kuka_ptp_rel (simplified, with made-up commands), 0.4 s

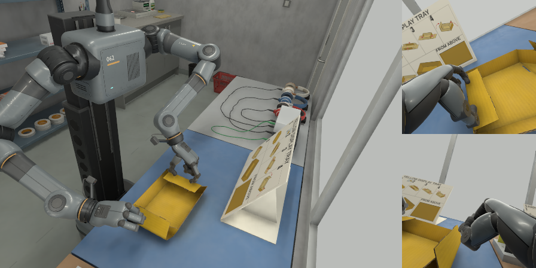R joints -23 51 -4 101 -12 20 79, 517 -360 922, 58 50 -64, 76 -3 65, 0, tips 34 45 86, 23 37 120, 6 44 75, -13 40 67. L joints 87 25 -107 107 38 -69 135, 499 -116 881, 2 -20 -98, -98 -18 2, 35, tips 17 -12 112, 27 -81 113, 6 -44 75, -13 -40 67. Torso joints 679. Camera 829 -698 1541, -36 75 -56, 87 49 10

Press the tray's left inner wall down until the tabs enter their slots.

R: PTP_REL {A1 1.02, A2 -4.14, A3 -2.20, A4 -1.22, A5 -0.99, A6 -0.67, A7 -3.27}
R: SET_thumb({thumb_x 0.9, thumb_y -1.4, thumb_z 0.6})
R: SET_index({index_x 0.1, index_y 1.4, index_z -0.2})
L: GRIP(35.6)
